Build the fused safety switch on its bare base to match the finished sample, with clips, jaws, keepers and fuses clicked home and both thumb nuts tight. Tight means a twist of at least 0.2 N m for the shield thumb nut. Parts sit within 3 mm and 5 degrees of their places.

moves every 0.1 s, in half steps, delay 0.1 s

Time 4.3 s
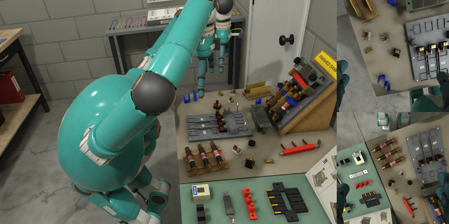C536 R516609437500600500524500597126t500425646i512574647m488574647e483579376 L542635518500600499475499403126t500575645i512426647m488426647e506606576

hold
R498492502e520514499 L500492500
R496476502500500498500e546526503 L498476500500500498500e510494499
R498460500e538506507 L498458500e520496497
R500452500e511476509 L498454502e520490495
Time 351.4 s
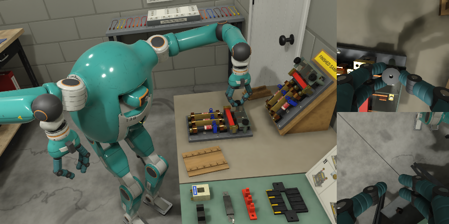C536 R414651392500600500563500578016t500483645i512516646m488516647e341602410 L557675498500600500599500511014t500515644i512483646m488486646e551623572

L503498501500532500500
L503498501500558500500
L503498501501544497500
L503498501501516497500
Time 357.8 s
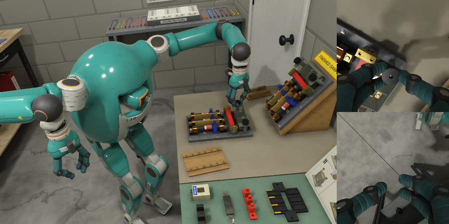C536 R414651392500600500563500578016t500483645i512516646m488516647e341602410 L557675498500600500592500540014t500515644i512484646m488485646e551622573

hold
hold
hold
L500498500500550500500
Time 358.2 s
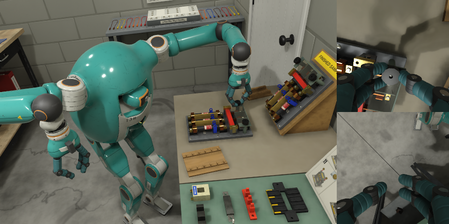C536 R414651392501600500563500578016t500483645i512516646m488516647e341602410 L557675498500600500598500521013t500515644i512484646m488485646e551623573

L502498499500590500500
L502500499502570499500
hold
hold
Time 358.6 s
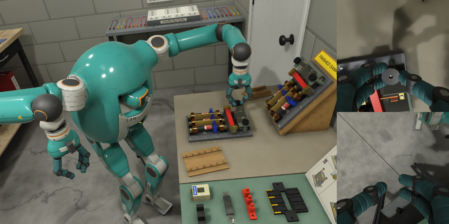C536 R414651392501600500563500578016t500483645i512516646m488516647e341602410 L557675498500600500597500477014t500515644i512484646m488485646e551624572

hold
L503498501500550500500
L502498499500590500500e500496500
L503500501499568498500
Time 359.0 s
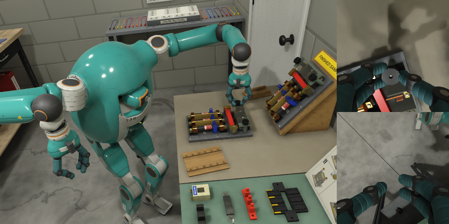C536 R414651392500600500563500578016t500483645i512516646m488516647e341602410 L557675498500600500589500455014t500515644i512484646m488485646e551624572

L503498501499528498500
hold
hold
L503498501500548500500
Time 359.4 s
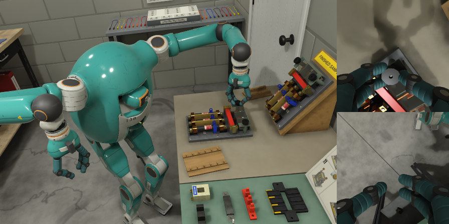C536 R414651392501600500563500578016t500483645i512516646m488516647e341602410 L557675498500600500578500438014t500515644i512484646m488485646e551623572

L502498499500590500500
L503498501499570498500
L503498501499528498500i500536479
hold
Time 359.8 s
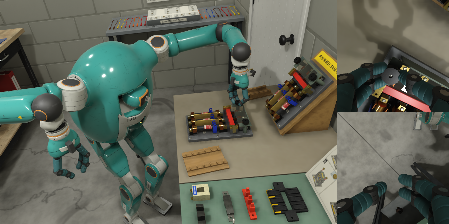C536 R414651392501600500563500578016t500483645i512516646m488516647e341602410 L556675498500600500546500411014t500515644i512484646m488485646e552624571

hold
L503498501500534500500
L503498501500560500500
L503498501499544498500
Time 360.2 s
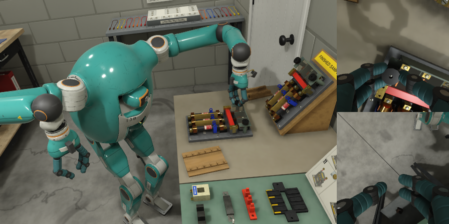C536 R414651392501600500563500578016t500483645i512516646m488516647e341602410 L556675498500600501531501405014t500515644i512484646m488485646e552624571

L503498501499518498500
hold
hold
Lt500467480i500528486m500528486
L504496500t500488495i500510496m500510496
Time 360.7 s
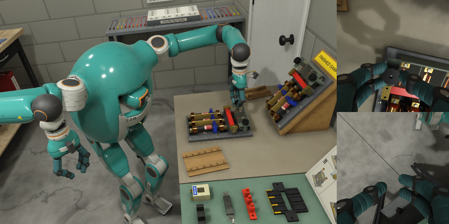C536 R414651392501600500563500578016t500483645i512516646m488516647e341602410 L556675498500600501519501402014t500515644i512484646m488485646e552625571

Lt500501500i500499500m500499500
L504494500t500502500i500498500m500498500
L504480500t500503500i500498500m500498500
L500460500t500499500i500501500m500501500e498478501
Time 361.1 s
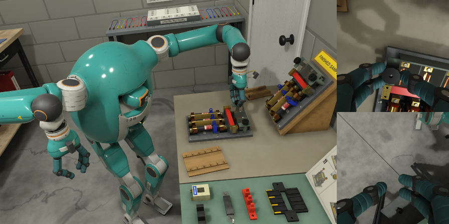C536 R413651392501600500563500578016t500483645i512516646m488516647e341602410 L556675498500600501518501402019t500518644i512481646m488483646e552625571

L483438496498490501500t500504500i500496500m500496499
L466420491500478500500t500514501i500487501m500486500
L451406489500470500500t500519501i500482500m500481500
L443402485500466500500t500516500i500485500e500460465
